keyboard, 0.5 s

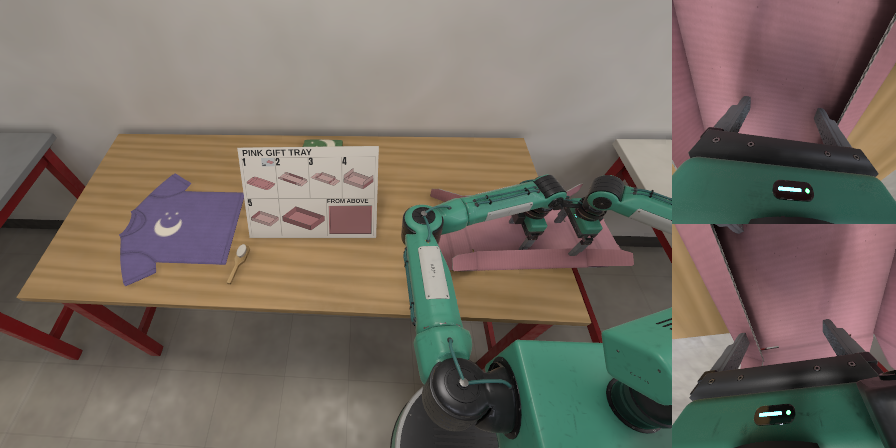R 679 940 604, 1 100 1, -1 -1 100, 110. L 548 963 630, 0 100 0, 1 0 -100, 95. Base. Camera 1777, -3 81 58, 100 4 0

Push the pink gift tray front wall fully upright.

L> f1
